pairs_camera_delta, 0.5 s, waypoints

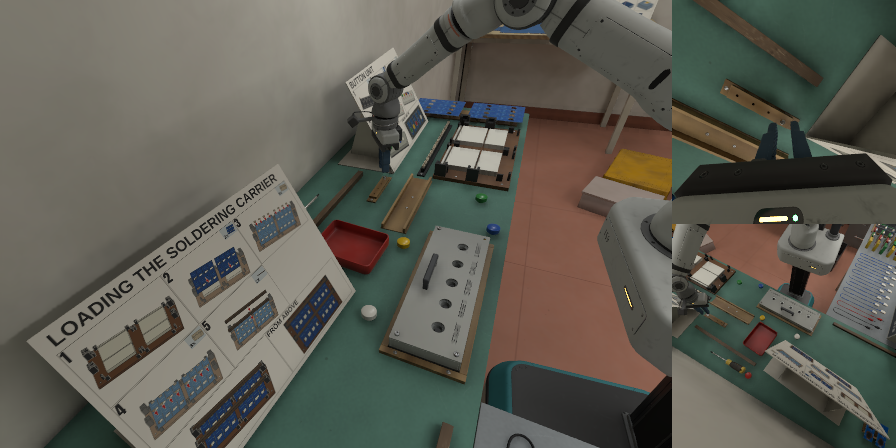R 139 -168 1046, 6 79 61, -17 -60 78, 18. Base. Camera 1370, -6 -79 -61

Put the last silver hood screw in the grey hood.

position x=+3 y=+21 z=+14 rotation rx=+0.0 ry=+0.5 rz=+0.3
